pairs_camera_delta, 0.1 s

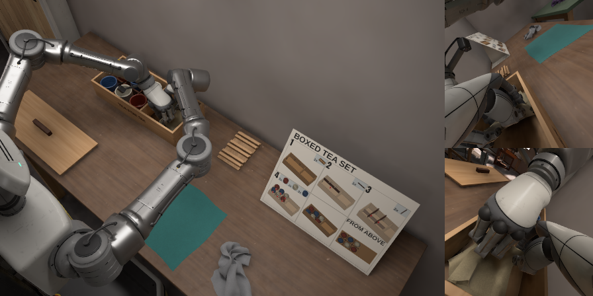R -181 -164 1615, 1 56 83, -79 -50 34, 0, tips 18 47 132, 25 63 134, 7 63 134, -11 59 131. L -229 -112 1580, 3 57 82, -79 -49 37, 0, tips 18 -46 132, 25 -62 135, 7 -61 134, -11 -59 132. Base. Camera 1300, -2 -56 -83

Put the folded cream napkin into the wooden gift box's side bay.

R: position x=-11 y=-1 z=+15 rotation rx=+0.2 ry=+0.1 rz=+0.0 grip=+1 thumb thumb_x=+0 thumb_y=+7 thumb_z=-3 index index_x=-1 index_y=-5 index_z=-2 middle middle_x=+0 middle_y=-2 middle_z=-1 ring ring_x=+0 ring_y=+0 ring_z=+0 | L: position x=-11 y=-1 z=+14 rotation rx=+0.1 ry=-0.1 rz=+0.1 thumb thumb_x=+0 thumb_y=-8 thumb_z=-3 index index_x=-2 index_y=+5 index_z=-2 middle middle_x=+0 middle_y=+2 middle_z=-1 ring ring_x=+0 ring_y=+0 ring_z=+0 | base forward=+0 left=+0 turn_left=+0.0
